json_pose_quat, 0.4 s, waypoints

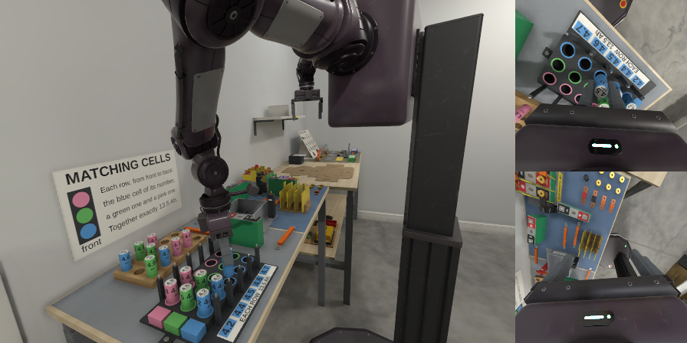R 380 -319 404, 0 0 -100, -82 -57 0, 110. L 268 368 98, -7 -7 -100, -73 68 0, 25. Base. Camera -94 710 407, 59 -78 -22, -80 -59 -5
{"right": {"position": [0.380, -0.319, 0.404], "rotation": [0.001, 0.887, -0.461, -0.001], "gripper": 0.110}, "left": {"position": [0.268, 0.368, 0.098], "rotation": [0.046, 0.400, -0.915, 0.019], "gripper": 0.025}, "base": [0.000, 0.000, 0.000]}

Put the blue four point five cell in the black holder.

{"right": {"position": [0.381, -0.320, 0.404], "rotation": [-0.003, 0.890, -0.456, -0.001]}, "left": {"position": [0.268, 0.368, 0.066], "rotation": [0.047, 0.400, -0.915, 0.018], "gripper": 0.000}, "base": [0.000, -0.001, 0.000]}
